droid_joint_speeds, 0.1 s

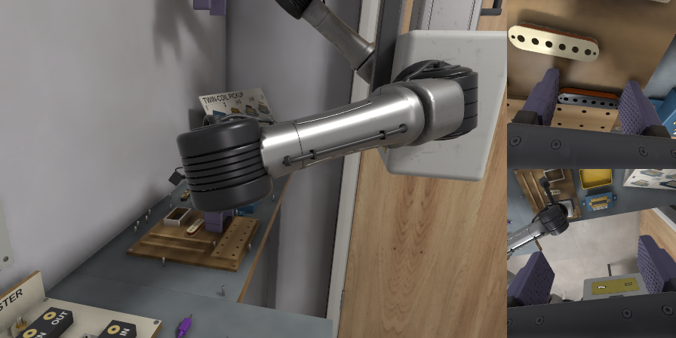R joints 129 4 -94 63 -55 106 -118, 500 30 487, 0 0 -100, 0 -100 0, 94. L joints 79 43 -97 117 76 -80 74, 436 164 25, 0 0 -100, -4 -100 0, 67. Torso joints 310. Base. Camera 211 849 381, 20 -93 -31, -97 -22 3

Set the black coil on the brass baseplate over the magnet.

[0.00, 0.00, 0.00, 0.00, 0.00, 0.00, 0.00, 0.00, 0.10, 0.01, 0.07, 0.05, 0.12, -0.09, 0.02, 0.31, 0.001, 0.000, 0.000, 0.00]
